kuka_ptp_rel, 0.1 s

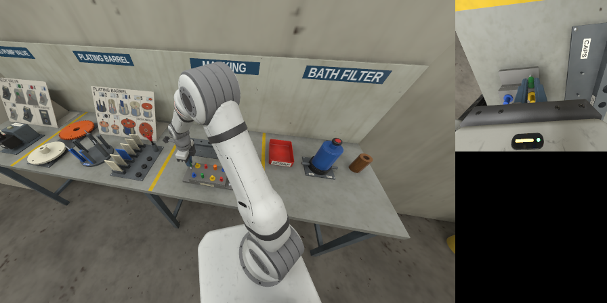R joints -28 33 107 0 40 -41, 515 240 64, -1 0 -100, 93 -37 0, 13. Torso joints 514. Camera 1 135 694, 66 -13 -74, -19 -98 0

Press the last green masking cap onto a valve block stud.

PTP_REL {A1 -0.03, A2 0.41, A3 0.39, A4 -0.01, A5 -0.89, A6 0.04}
GRIP(0.1)
